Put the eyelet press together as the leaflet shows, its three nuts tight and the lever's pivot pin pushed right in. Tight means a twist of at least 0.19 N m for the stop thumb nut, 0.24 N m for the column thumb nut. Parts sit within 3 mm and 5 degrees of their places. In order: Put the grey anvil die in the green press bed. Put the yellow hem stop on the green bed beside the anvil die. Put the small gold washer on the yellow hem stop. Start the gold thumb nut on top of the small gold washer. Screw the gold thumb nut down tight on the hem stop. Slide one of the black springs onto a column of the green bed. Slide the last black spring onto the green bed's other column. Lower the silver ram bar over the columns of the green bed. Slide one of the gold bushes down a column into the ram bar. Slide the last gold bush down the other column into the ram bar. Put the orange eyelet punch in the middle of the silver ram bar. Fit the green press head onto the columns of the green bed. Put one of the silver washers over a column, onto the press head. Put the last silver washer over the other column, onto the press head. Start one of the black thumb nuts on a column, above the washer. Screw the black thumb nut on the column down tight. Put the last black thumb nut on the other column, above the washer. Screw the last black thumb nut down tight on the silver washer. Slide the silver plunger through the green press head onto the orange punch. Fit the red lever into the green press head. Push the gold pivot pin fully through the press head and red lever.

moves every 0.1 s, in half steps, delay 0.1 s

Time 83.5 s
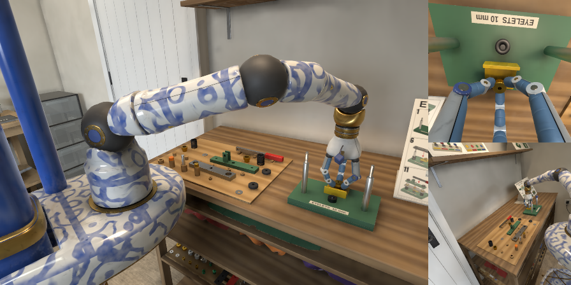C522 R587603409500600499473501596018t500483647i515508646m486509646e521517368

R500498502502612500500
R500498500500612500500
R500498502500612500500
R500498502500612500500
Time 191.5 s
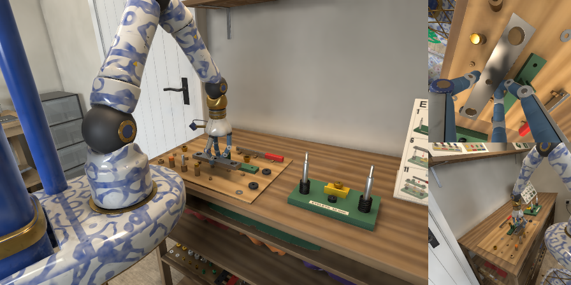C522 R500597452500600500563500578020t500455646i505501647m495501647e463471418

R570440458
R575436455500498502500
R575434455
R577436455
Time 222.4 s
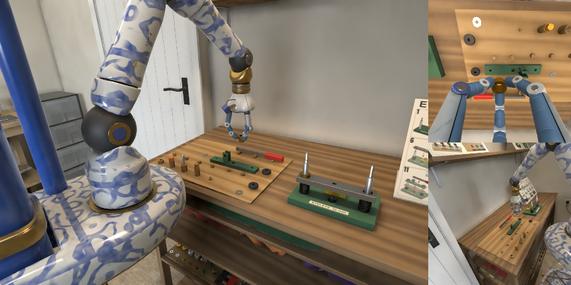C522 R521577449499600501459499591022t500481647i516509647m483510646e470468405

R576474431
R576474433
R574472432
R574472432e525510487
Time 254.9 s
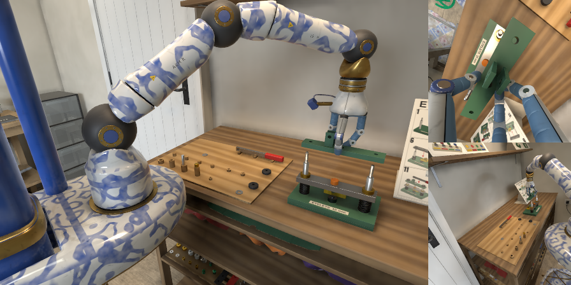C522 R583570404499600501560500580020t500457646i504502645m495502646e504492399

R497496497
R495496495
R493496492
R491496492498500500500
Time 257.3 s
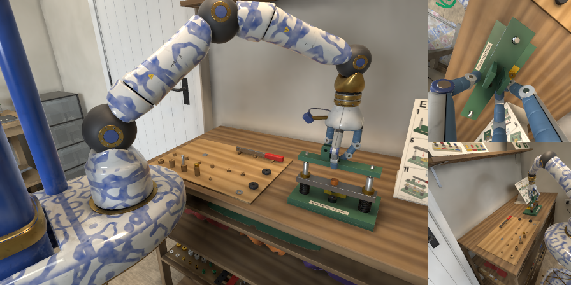C522 R579578400500600500560500580020t500457646i504502645m495502646e503489399

R500504500
R500502500
R498502500
R498502500
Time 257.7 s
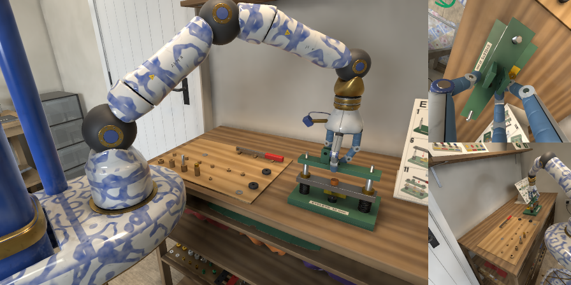C522 R579581400499600500560500580020t500457646i504502645m495502646e503490399

hold
hold
R500494500
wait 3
R498496500
hold
R498500500t500517496i481489486m520489485
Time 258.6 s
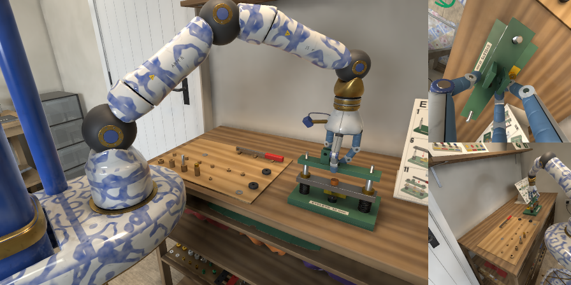C522 R580581400500600500559500580020t500457646i504502645m495503646e503490399

Rt500499500i499500500m501500500
Ri501500500m499500500
R498500500500500500500t500499500i501500499m499500499
Rt500499500i501500499m499500499
Rt500498500i502500499m499500499
Rt500491500i513506500m490506500
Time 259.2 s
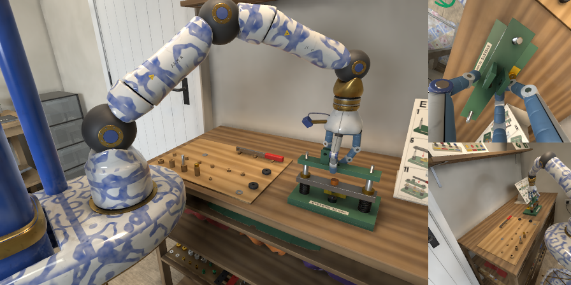C522 R579581400500600500559500580027t500454646i507505645m492505646e503490399

Rt500487500i526514500m477513499
Rt500484501i534519500m469517500
Rt500483500i529517500m471517500
Rt500482500i522513500m477514500
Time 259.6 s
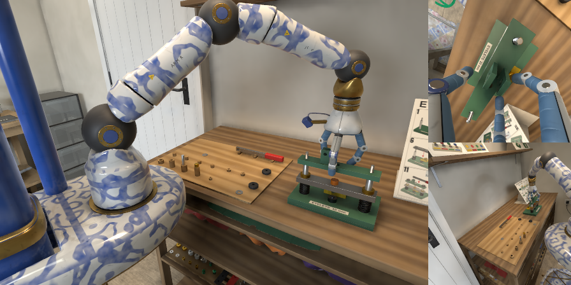C522 R579581400500600500559500580085t500435647i538522646m463521647e503490399

Rt500490500i512507501
Rt500497500m493504500
Rt500502500
Rt500504500
Rt500505500
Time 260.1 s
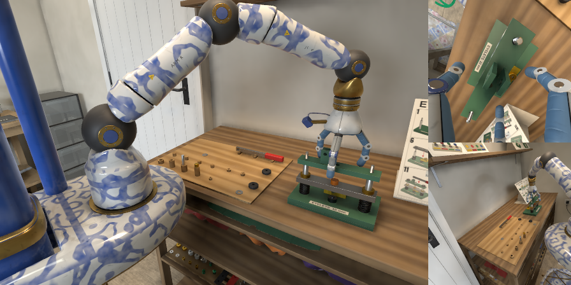C522 R579581400500600500559500580110t500427647i550529647m450529647e503490399

Rt500505500
Rt500504500
Rt500504500
Rt500504500
Rt500504500
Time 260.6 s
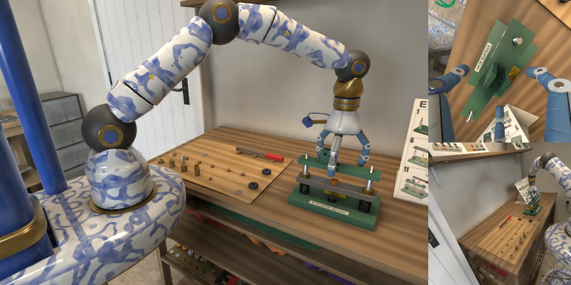C522 R579581400500600500559500580105t500435647i550529647m450529647e503490399

Rt500504500
Rt500504500
Rt500505500
hold
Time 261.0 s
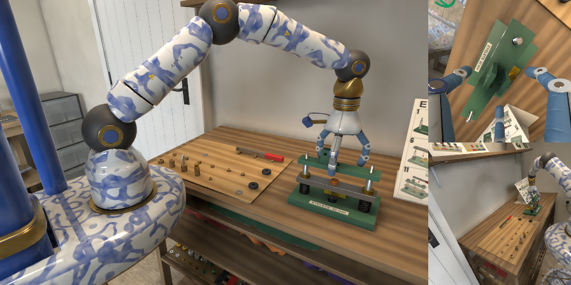C522 R579581400500600500559500580101t500440647i550529647m450529647e503490399

hold
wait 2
R500490500
R500476500
R500462500
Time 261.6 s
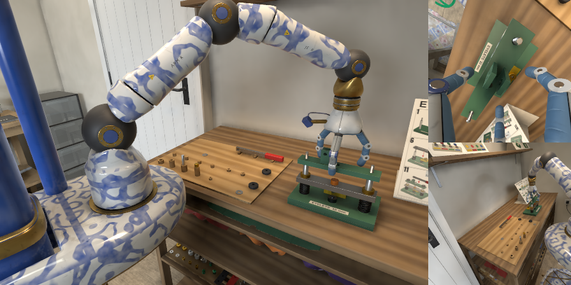C522 R579579400500600500559500580100t500442647i550529647m450529647e502489399

R500450500
R500448500
R500456500
R500474500
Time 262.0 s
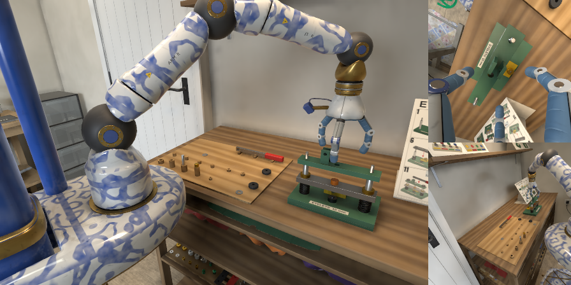C522 R579569400500600500559500580100t500442647i550529647m450529647e500486398

R500490500
R500498500
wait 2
Rt500499500i501501500m499501500
Rt500493501i506504501m494504501
Rt500488502i513508501m486508501
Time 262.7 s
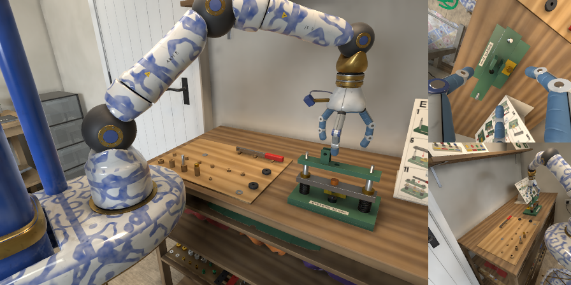C522 R579567400500600500560500580101t500442647i551529647m450529647e500486398

Rt500480500i517510500m482510500
Rt500486499i514508499m486508499
Rt500489498
hold
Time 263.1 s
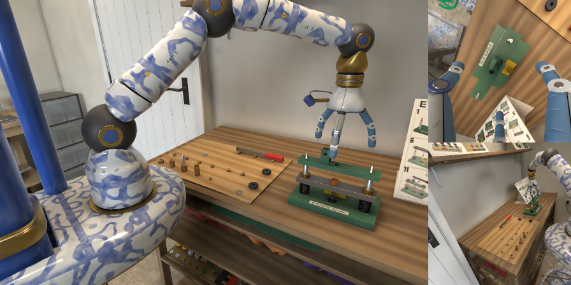C522 R579567400500600500559500580142t500421647i570540647m430540647e500486398

Rt500498500
hold
R489498502t500509500i495497500m505497500
R472496506t500512500i490494500m510494500
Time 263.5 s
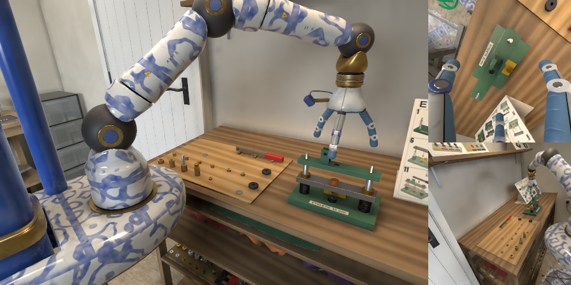C522 R579567400500600500560500580142t500418647i571541647m429541647e499485398

R448492513500504500500t500511499i491495499m510494499
R426492519500506500500t500508499i491495499m509495499
R409490523500508500500t500506500i491495500m510494500
R398490525500508502500t500505500i490494500m511494500
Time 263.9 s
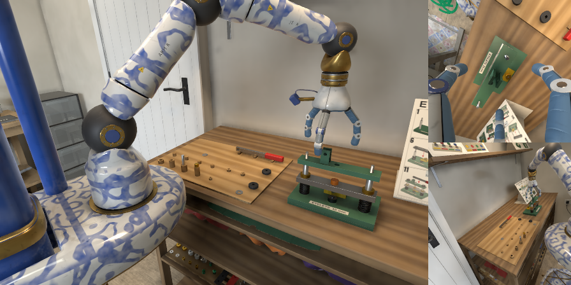C522 R566566403500600500562500579118t500433646i558534647m442533646e487475399

R396500525500508502500t500505500i490494500m511494500
R396514525500508502500t500506500i490494500m510494500
R400532525500508502500t500508500i490494500m511494500
R409548523500508502500t500509500i490494499m510494497
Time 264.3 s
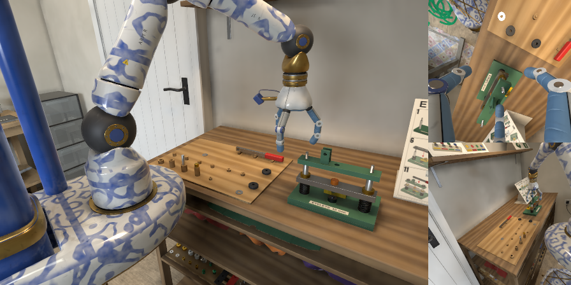C522 R544567408501600500567499574094t500440647i546526647m455526646e471466397

R420566520500506502500t500509500i490494495m510494493
R433582516500506502500t500509500i490494490m510494488
R444590514t500508500i489494488m510494490
R448594513500504502500t500511494i490494491m510494493
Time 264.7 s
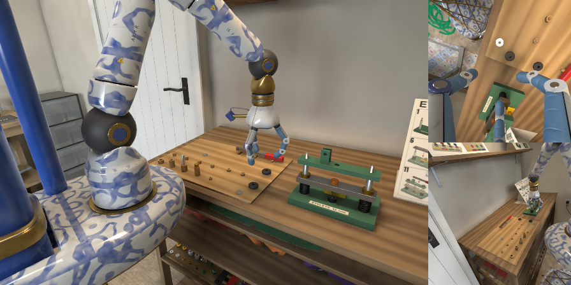C522 R528581412501600500570500571068t500450647i534519642m468519639e468465398

R450590512500504500500t500512490i491495495m503498497
R455582511500504500500t500512488i498499499m503498499e527526537
R463568510t500511492i497498500m503498500
R472550506t500509496i498499500
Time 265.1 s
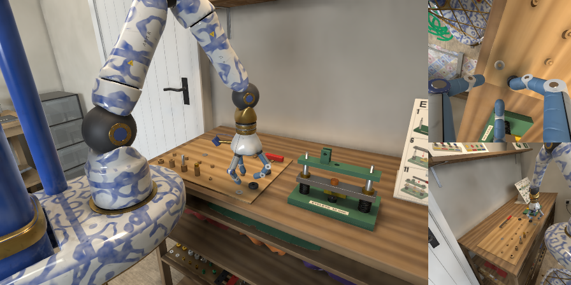C522 R517603415500600499572501569043t500467635i524514633m476514633e475471407

R483530502502502500500t500504500i499499499m501500499
Rt500500501i492495496m507496496
R498502500t500494501i499500500m501500500
Rt500501498i501501501m499500501
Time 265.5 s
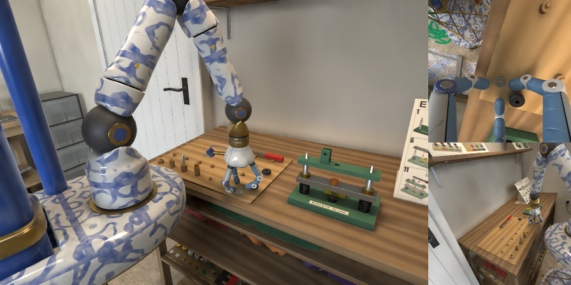C522 R514608416500600500573500569034t500472634i521512632m479512631e478473408

Rt500504498
R500500502
R500506502
R498510502
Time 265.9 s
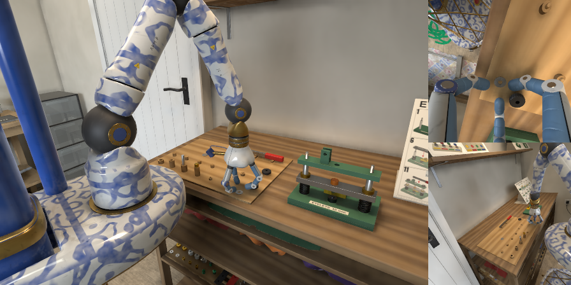C522 R513609416500600500573500568034t500474632i521512632m479512632e478473408

R498510502
R498510502
R500510502
R500510500
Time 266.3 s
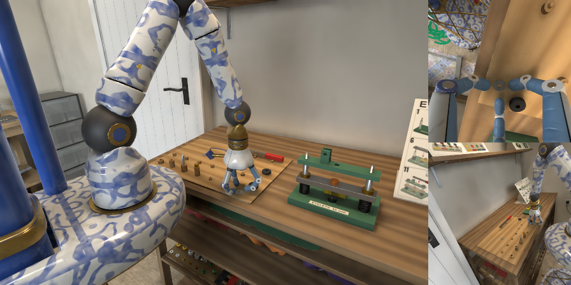C522 R513611416500600500573500568034t500475632i521512632m479512632e479474409

R500510500
R500506500
R500504500
R500504500
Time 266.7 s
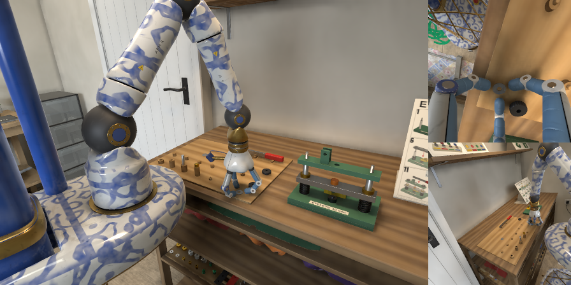C522 R513613416500600500573500569034t500475632i521512632m479512632e481476409

R500506500
R500506500
R500500500m500501501
hold
R500500500
hold
Rm499501501
hold
Rt500504500i496498500m504498500
Rt500505500
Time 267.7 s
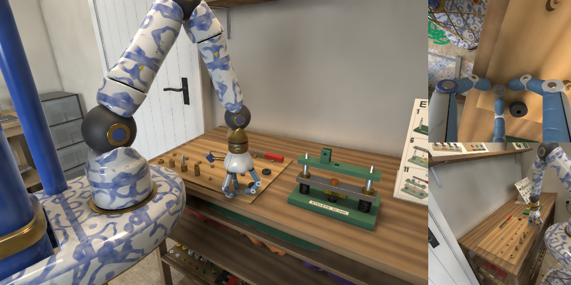C522 R513613416500600500573500568034t500475632i522512632m479512632e481476409

Ri496498500m504498500
Rt500503500i496497500m504498500
Rt500503500i496497500m504498500
R500502500t500503500i496497500m504498500
